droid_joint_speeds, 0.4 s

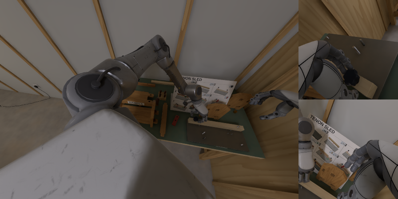R joints 53 47 -40 121 64 -75 31, 613 -82 1200, -3 11 -99, 71 70 5, 55, tips 13 15 134, 25 87 135, 6 87 136, -12 87 131. L joints 74 43 -117 84 -25 16 94, 573 83 908, -1 1 -100, -13 99 1, 44, tips 14 -21 134, 26 -81 135, 7 -81 135, -11 -43 71. Torso joints 890. Base. Head 50 54. Camera 105 57 1580, 38 45 -81, 76 -65 0

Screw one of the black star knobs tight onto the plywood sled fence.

[0.01, 0.00, 0.00, 0.00, 0.00, 0.00, 0.00, 0.46, 0.000, 0.000, 0.000, 0.000, 0.000, 0.000, 0.000, 0.000, 0.000, 0.000, 0.000, 0.000, 0.24, -0.11, -0.46, 0.82, 0.95, -2.01, 0.97, 0.58, 0.000, 0.000, 0.000, 0.000, 0.000, 0.000, 0.000, 0.000, 0.000, 0.000, 0.000, 0.000, -0.001, 0.000, 0.000, 0.000, 0.00, 0.00]
